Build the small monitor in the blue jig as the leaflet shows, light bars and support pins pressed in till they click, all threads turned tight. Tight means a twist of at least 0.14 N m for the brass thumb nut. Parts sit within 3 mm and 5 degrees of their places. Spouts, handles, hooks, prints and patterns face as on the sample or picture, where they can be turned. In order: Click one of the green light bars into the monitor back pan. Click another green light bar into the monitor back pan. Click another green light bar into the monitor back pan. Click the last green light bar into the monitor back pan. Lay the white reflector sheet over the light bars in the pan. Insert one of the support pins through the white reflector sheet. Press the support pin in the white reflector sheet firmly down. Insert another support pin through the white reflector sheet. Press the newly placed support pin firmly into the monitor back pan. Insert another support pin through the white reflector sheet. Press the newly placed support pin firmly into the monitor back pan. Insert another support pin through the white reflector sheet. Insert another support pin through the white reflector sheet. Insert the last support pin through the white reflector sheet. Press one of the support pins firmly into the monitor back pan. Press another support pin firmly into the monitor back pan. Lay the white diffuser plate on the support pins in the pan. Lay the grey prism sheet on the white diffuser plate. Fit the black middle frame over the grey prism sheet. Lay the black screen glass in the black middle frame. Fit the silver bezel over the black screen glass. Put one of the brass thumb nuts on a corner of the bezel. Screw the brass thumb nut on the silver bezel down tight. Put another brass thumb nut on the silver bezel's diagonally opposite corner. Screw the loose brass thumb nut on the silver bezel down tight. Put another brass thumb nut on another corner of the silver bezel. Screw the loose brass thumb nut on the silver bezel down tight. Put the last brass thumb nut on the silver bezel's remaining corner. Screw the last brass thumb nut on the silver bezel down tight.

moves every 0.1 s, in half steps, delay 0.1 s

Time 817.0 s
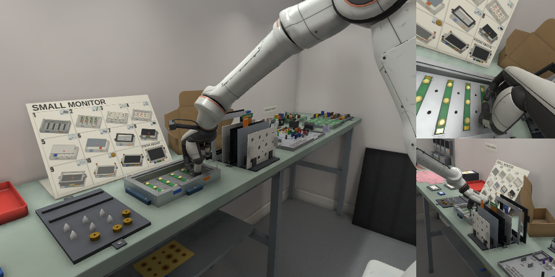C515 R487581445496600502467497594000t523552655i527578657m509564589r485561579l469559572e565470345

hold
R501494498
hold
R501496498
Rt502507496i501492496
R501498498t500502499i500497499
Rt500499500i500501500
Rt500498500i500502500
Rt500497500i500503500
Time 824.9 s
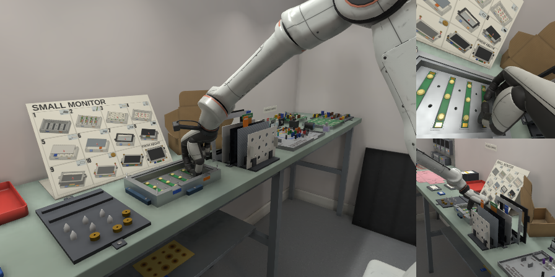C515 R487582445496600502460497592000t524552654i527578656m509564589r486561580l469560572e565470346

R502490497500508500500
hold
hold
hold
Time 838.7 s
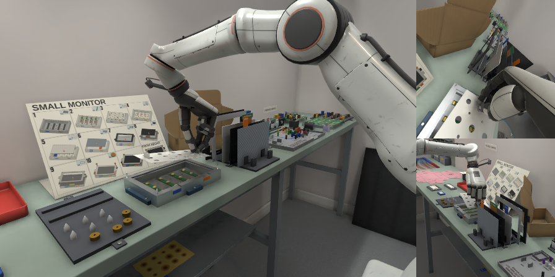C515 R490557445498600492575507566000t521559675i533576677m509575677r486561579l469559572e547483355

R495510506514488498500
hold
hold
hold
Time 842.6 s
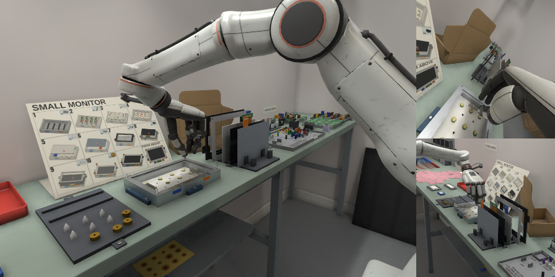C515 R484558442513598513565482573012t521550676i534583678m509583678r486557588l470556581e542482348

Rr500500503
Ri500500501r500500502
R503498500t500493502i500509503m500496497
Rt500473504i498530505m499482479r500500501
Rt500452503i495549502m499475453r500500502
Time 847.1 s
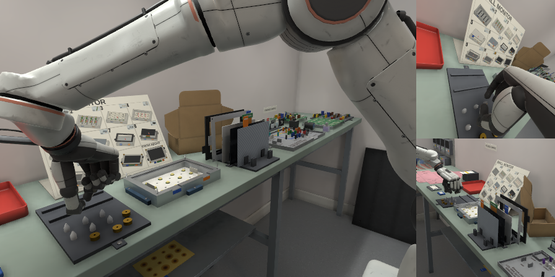C515 R431570374500600506497494600006t525547655i525586657m509561605r486557593l469555585e536480323

R480516473498492503500
R487510483499494502500
R496502492
hold
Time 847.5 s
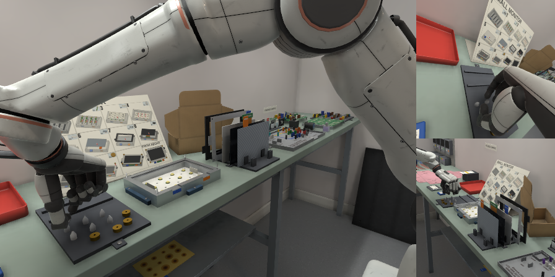C515 R425574367499600504489496599006t525547655i525586657m509561605r486557593l469555585e533482321

hold
R497516500
R491532498499498502500
R494534498
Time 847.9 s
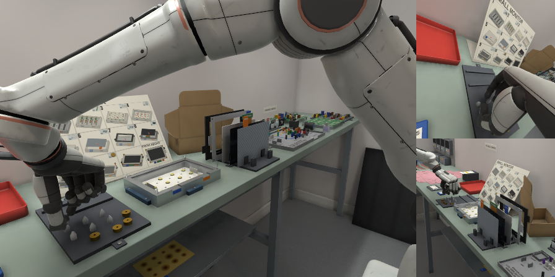C515 R424575366499600504488496599006t525547655i525586657m509561605r486557593l469555585e533482321

R500522500t500503500i500496500
R503512500t499505500i500494500
R503504500
R503500500t500504500i501494500
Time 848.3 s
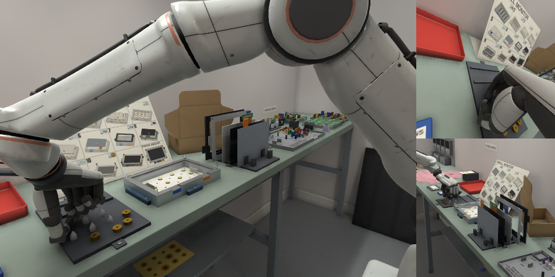C515 R423582366498600503487496599002t525549655i526583657m509561605r486557593l469555585e531484321

Rt500499499i500499499
Rt501501498i501497498m500501499r500500499l501500498
Rt501502498i500497498m500500495r500500496l501501496
hold
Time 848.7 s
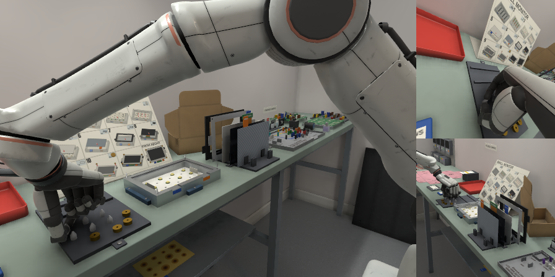C515 R423582366498600503488496599000t524550654i526581656m509561605r486557593l470555585e531484321

R502494501t500503499i500497499m500500495r500500496l501501496
R503490502m500500496r500500496l501501497
R505480504500498500500t500504499m500500496r500500496l500501497
R510472507500494500500m500500496r499501496l500500497
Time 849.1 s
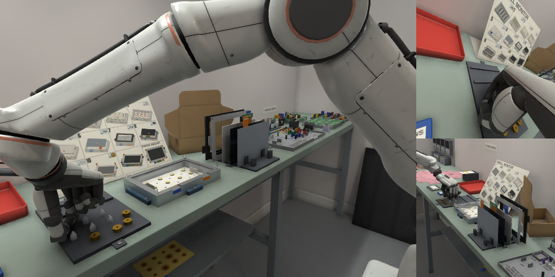C515 R423581366498600503487496599000t524551654i526580656m509562598r486557588l470557580e531484321

R525462523500480500500m500500496r499501496l500501497
R540454544500466500500
R555456563499456502500i501497499m500501497r500501497l500501497
R567464574499450502500
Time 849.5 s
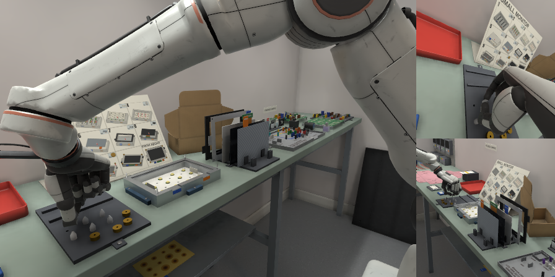C515 R428574371499600504473496596000t524551654i526580656m509562594r486558583l470558576e539477323

R570474576499450502500t501503499r500502498
R567482571500452500500
R557488561500460500500
R545492550500468503500
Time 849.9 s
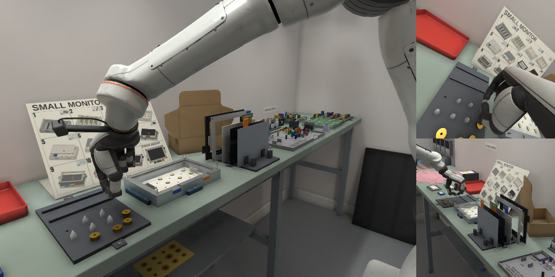C515 R442569387498600503439497579000t524551654i526580657m509563592r486560581l469558574e557468328

R541494545500472503500
R539494541500474500500
R538496540500474500500
R538496540500474500500
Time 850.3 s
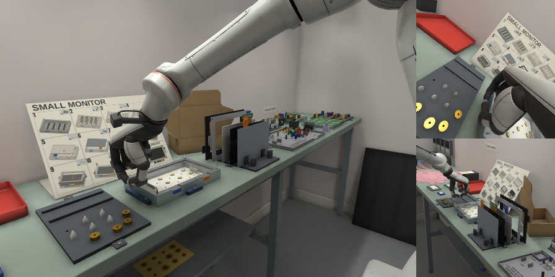C515 R451568397497600502422496563000t524551654i526580657m509563592r486560581l469558574e564466331

R538498540500476500500
R536498539499476502500
R538500540499472502500
R538500543500470500500
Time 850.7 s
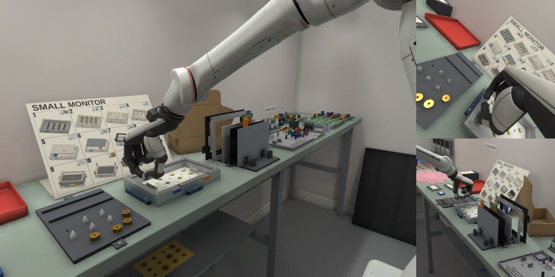C515 R459567406497600502412496547000t524551654i526580657m509563592r486560581l469558574e567465334

R540502544500470500500
R543502549500468500500
R552506558500462500500
R559506565500456500500
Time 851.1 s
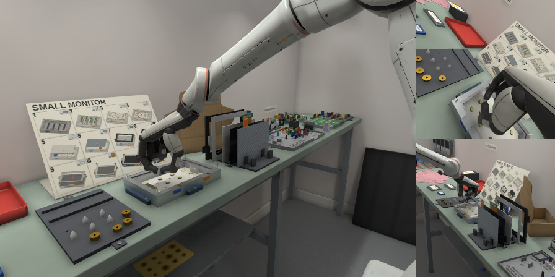C515 R467568416496600502403496525000t524551654i526580657m509563592r486560581l469558574e568467341

R566512573498452499500
R567518574498450499500
R557530561498460499500
R539536541498472499500
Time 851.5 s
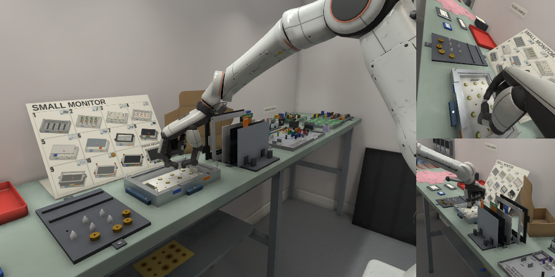C515 R481571431496600501401496490000t524551654i526580657m509563592r486560581l469558574e566474356

R520532520498484499500
R508524506
R501512498
hold
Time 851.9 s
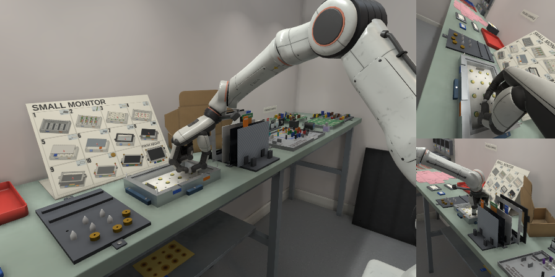C515 R486578437496600499403496476000t524551654i526580657m509563592r486560581l469558574e565480365

R501500498501500498500
hold
Rt501506498i500495498m500500501r500500501l501500501
R501502498t503516492i503486492m500500502r500500502l501500502
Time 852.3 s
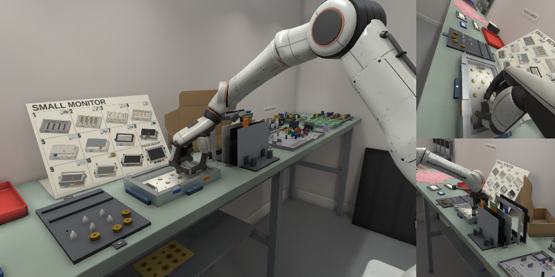C515 R486578437497600499403497476000t524551654i526580657m509563592r486560581l469558574e564480365

R500506497503502500500t504526485i505476484
R500508497t505532480i506470478m500501499r499501499l500500499
R501506498m500501497
R503510500t506532480i506470479r499501497l500501498
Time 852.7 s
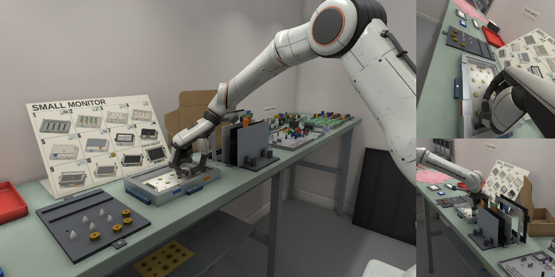C515 R486580437497600500403497477000t524553654i527579656m509563593r486560583l469558575e564480365

R501514498t507532480m500500498r500501498l500501498
R501518498
R500522497m500500499
R502526497
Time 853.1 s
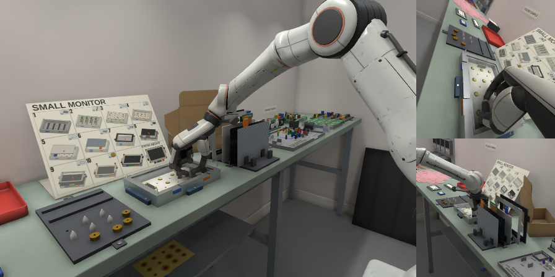C515 R486581437497600501403497477000t524553654i526579656m509564590r486561580l469559573e564480365

R502526497
R502526497
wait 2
R501518496
R500508497t504525486i505476485
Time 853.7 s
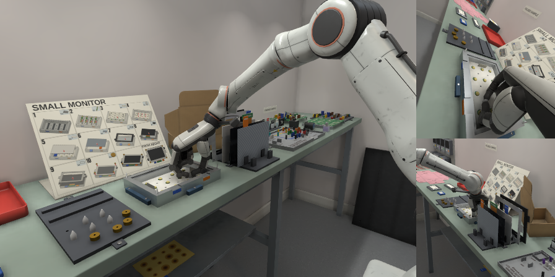C515 R486582437497600501403497477000t524553653i526579656m509564589r486561580l469559572e564480365

R500504497t501509496i501491496
R500500497t500499500i500501500
hold
R501496498t500498500i500502500
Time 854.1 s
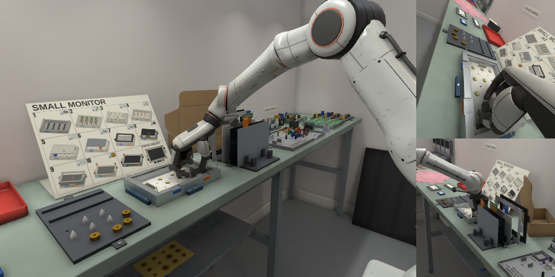C515 R486581437497600501403497477000t523551654i526580656m509564589r486561580l469559572e564480365

R501488498t500498500i500502500
R501478498t502506498i501495498m500498515r500496513l502496512
R503472500t503519492i503483491m500498512r500497510l502497509
R502476501t505530484i505473483m500500506r500499505l501499504
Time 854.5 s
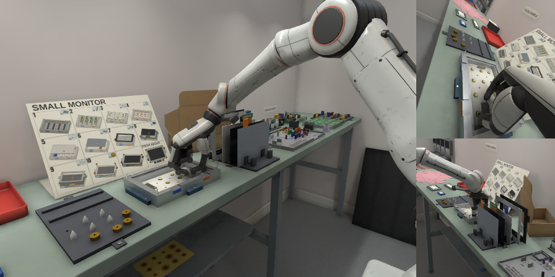C515 R486579437497600501403497477000t524553653i527579655m509561597r486558586l470556578e564480364

R500484500t500496503i499503503m500501505r500500505l500500504
Ri500500504
R501498498t501505498i500495499m500500504r500499503l501499503
R501500498t503521489i504481488m500500496r500500496l501501497
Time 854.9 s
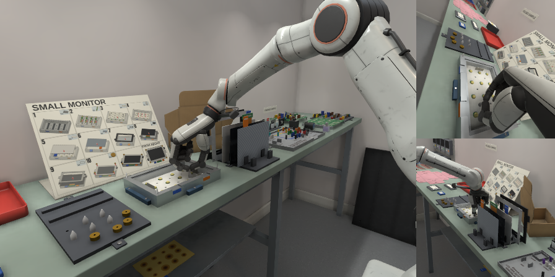C515 R486576437497600501403497477000t525554654i527575656m509562604r486557593l470556584e565479364

R501504498t505533479i506472478r500500496
R501510498t504527483i505477483m500500495r500500496l501501496
R501514498t504522486i504481487m500500496r500500496l501501497
R504516498t503518489i503485490m500500496l501501497
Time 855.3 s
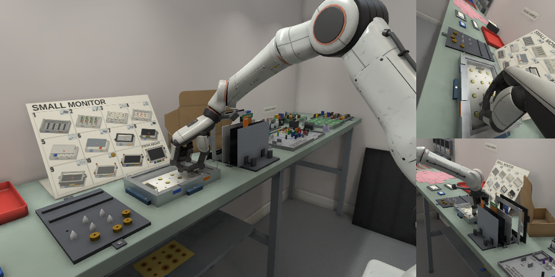C515 R486578437497600501403497477000t525558653i527573654m509562599r486557589l470557580e565480364

R504520498t502513492i502489493m500500496r500501496l500501497
R505526496t501508495i501494496m500500496r500501496l500500497
R505528496t501503498i501498499m500500496r500501496l500500497
R505528496t500498501i500502502m500500496r500501496l500501497
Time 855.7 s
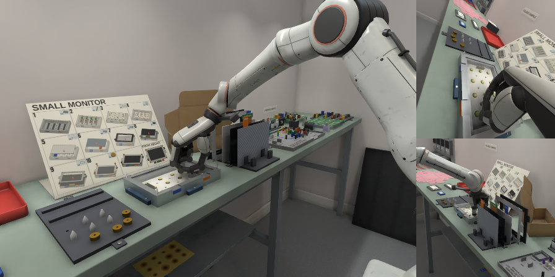C515 R486578437496600501403497477000t525558651i528574652m509562594r486558584l470558576e565480364

Rt502508497i502493498m500501496r499501496l500501497
Rt504519489i504483490r499502498l500501498
Rt505526485i505477485m500502498r499502499l500501499
Rt505526485i504477486r500502499
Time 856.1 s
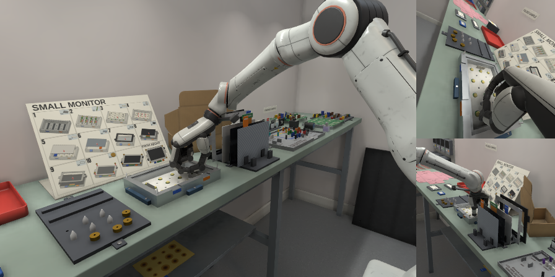C515 R486579437497600501403497477000t524558649i528573650m509563590r486560580l469559573e565480365

Rt506527486i506476487
R502520497r500501499
R501514498
R501504498t505520490i504483491m500500503r500499502l501499502
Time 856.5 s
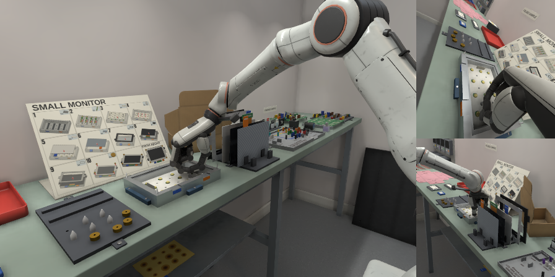C515 R486578437497600501403497477000t524559650i527573652m509564589r486561580l469560572e565480364

R501490498t502504498i500499499m500499505r500496505l502497507
R494478488500504500500t501489503i499513504m499498513r500497512l501498507
R483466473500510500500t500486503i498515504m499499508r500498507l500498505
R467466451500518500500l500499502
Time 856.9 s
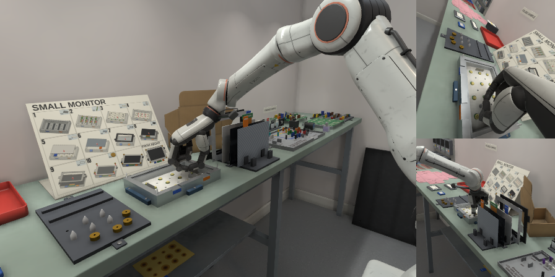C515 R485575436497600500402497480000t525554652i527579654m509562598r486557588l470557579e565479363

R455470432500524500500t500494501m500500503r500500503l500500502
R448474422502528501500t500499500m500500503l501500502
R446478418502530501500m500500503l501500502
R444484417502530501500t500501500m500500503r500500502l500500502
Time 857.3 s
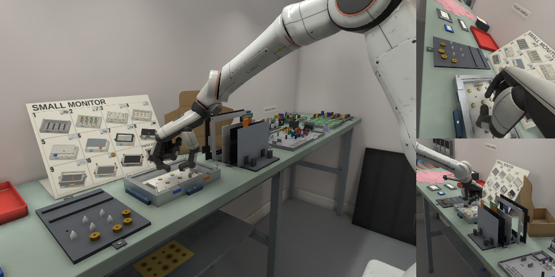C515 R474569421497600501400497499009t524545654i525588657m509562602r486557592l470556582e566471351

R443488416502528501500l500500502
R443490416500528500500m500500503
R446492418500530500500l501499501
R451496425500526503500t501501500m500500501l501499501
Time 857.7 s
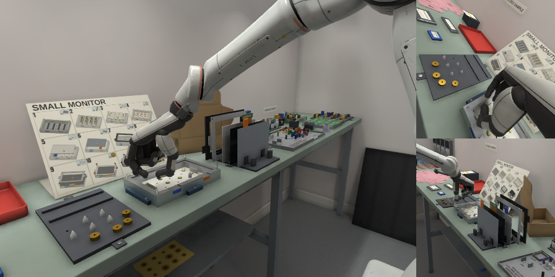C515 R461567403498600501402498521008t524546654i525588657m509562605r486557593l469556584e567466338

R455498432500524503500
R459502438500522500500t500501500
R461502442500522500500
R463504443499522502500
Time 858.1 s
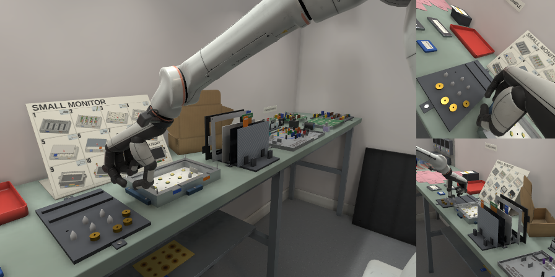C515 R451568389498600502408497538008t525547654i525588657m509562605r486557594l470555584e567465331

R463506443500520503500
R461508439500520500500
R459510440500522500500
R457516436500524500500
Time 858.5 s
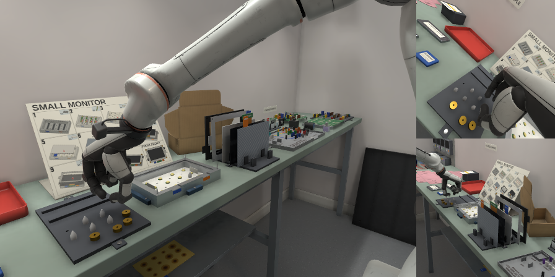C515 R442569376498600502415497552007t524547654i525588657m509562605r486557594l470555584e563465327

R455520432500526503500
R461518442500522503500
R474514458500516500500
R488508479500510500500
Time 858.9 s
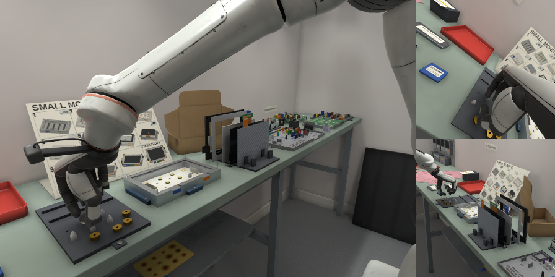C515 R433574363498600503425496566007t524547654i525588657m509562605r486557594l470555584e555468323

R498502493
hold
hold
R498514496
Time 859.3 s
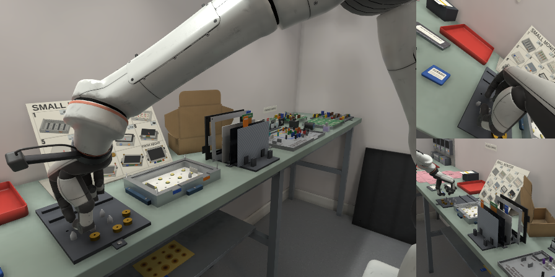C515 R431575361498600503427496568007t524547654i525588657m509562605r486557594l470555584e553469322

R493530492499498502500
R495532494
R501522498t500502500i500499500
R504512501t500504500i500497500
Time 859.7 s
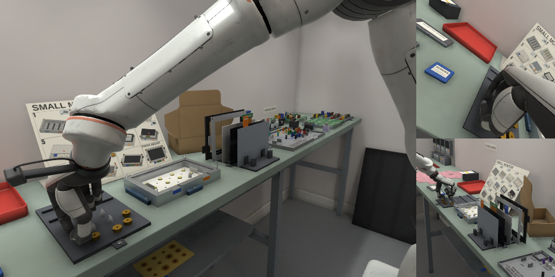C515 R430580360497600502427496568007t524547654i525588657m509562605r486557594l470555584e550470323

R504506501
Rt500503500i500497500
Rt500502500i500497500
Rt500502500
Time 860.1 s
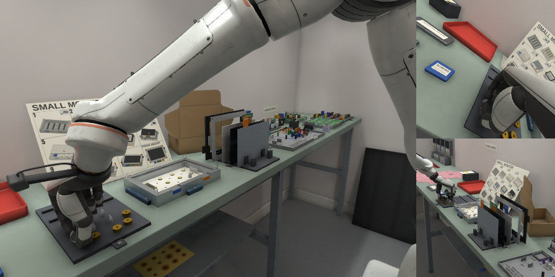C515 R430582360497600502427496568002t524551654i525586657m509562605r486557594l470555584e550471323

Rt500503500i500497500
Ri500497500
Rt500498500
Rt500499500i500501500
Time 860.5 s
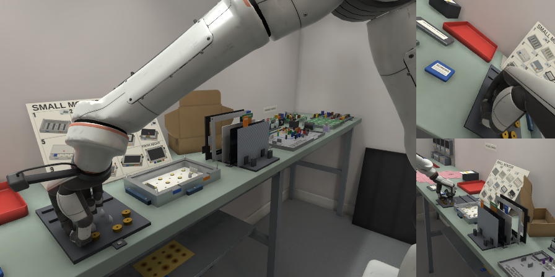C515 R430582360497600502427496568000t524553655i525583657m509562605r486557594l470555584e550471323

Rt500502499i500499499m500500498r500500498l500500499
R503498500t501504498i501497498m500499495r500500496l501500496
R502496501r500500496
Rm500500495r500500496l501501496
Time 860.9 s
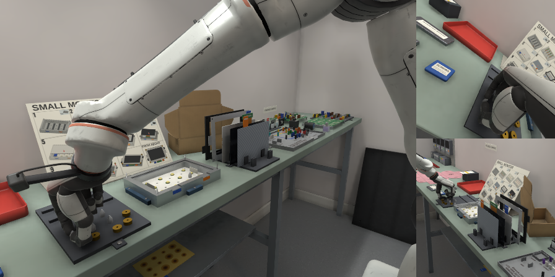C515 R430582360497600502427496568000t524553654i526582656m509561602r486557591l470555582e550471323

Rm500500495r500500496l501501496
R503498500r500500496
Rt500502500i500497499m500500496r500501496l500501497
R503494500m500500496r499501496l500501497
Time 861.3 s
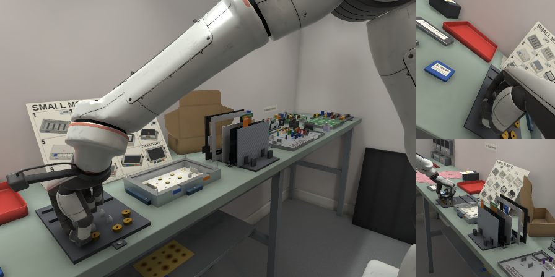C515 R430582360497600502427496568000t525553654i526582656m509561596r486557586l471556578e550471323

R503490500
R502484501t500503499m500501497r499502498l500501498
R504476505500498500500
R512466521500490500500
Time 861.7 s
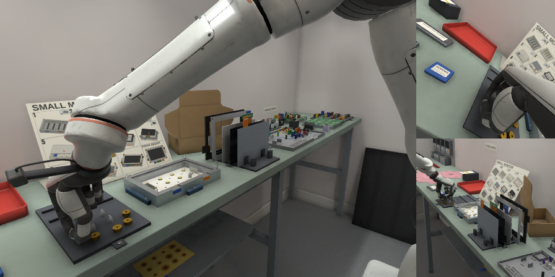C515 R430580360497600502426496568000t525553654i526582656m509562592r486558583l469558575e550470323

R520462540500482500500m500501500r500502499
R528466553500478500500
R531472560499476502500
R529478561499476502500
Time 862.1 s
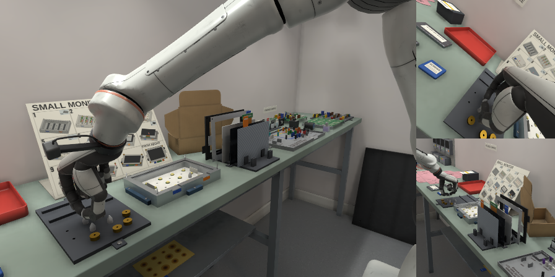C515 R434573369497600502418496557000t525553654i526582656m509563592r486560582l469558574e556468325

R529484561500478500500
R529488561500478500500
R528488560500478500500
R529490561500478500500
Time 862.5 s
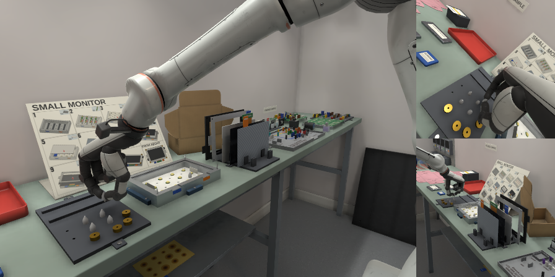C515 R440570382497600502409496542000t525553654i526582656m509563592r486560582l469558574e560467330

R531494562500476500500
R532496565499474502500
R532498571499474502500
R536500579500472500500
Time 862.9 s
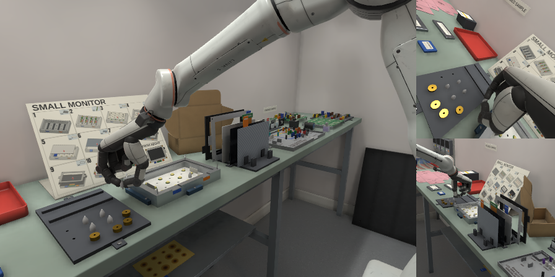C515 R447569397496600501403496525000t525553654i526582656m509563592r486560582l469558574e561468336

R540504584500468500500
R542508588500466500500
R541512587500468500500
R538518580500470500500
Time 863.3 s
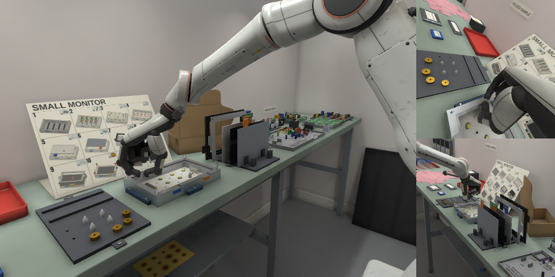C515 R455570415497600500400497501000t525553654i526582656m509563592r486560582l469558574e559473348

R531526560500478500500
R520532537500486500500
R510528517500492500500
R504518505
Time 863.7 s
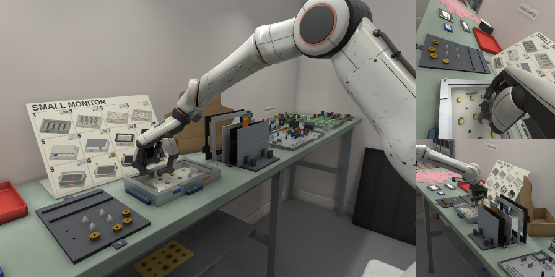C515 R461576427496600499401496485000t524553654i526582656m509563592r486560582l469558574e556480359

hold
R501500498
hold
hold
R501502498503502500500t500506498i501494498m500500501l500500501
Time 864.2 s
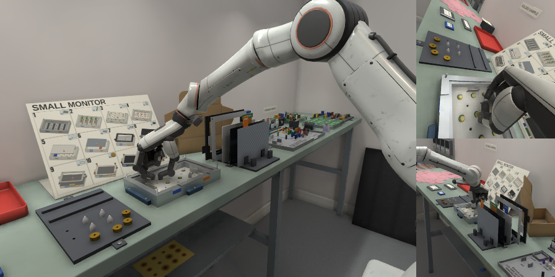C515 R461578427497600499401496485000t524553654i526582656m509563592r486560582l469558574e555482361

R502506497t502516492i503485492m500500502r500499502
R502508497502502501500t504527484i506475484r500499501
R501508498t505531480i506471480m500500499r500500499l501500499
R501508498t505531480m500501497r500501497l501501498
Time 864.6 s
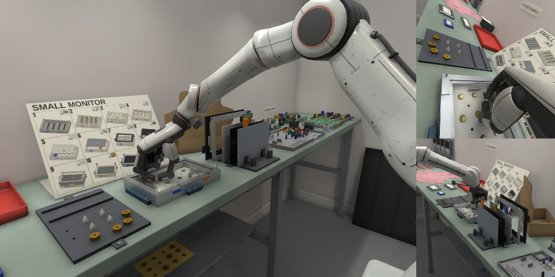C515 R461580427496600501401497486000t524554654i526581656m509563593r486559583l469558575e555481360

R501514498t505532480i507470480
R501518498m500501498r499501498l500501499
R502524497
R502528497
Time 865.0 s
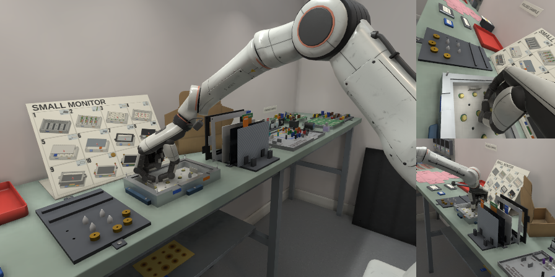C515 R461581427496600501401496486000t524554654i526580656m509564590r486561580l469559573e555481360

R502526497
R502526497
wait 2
R502516497
R501508498t504525486i505476486m500500499
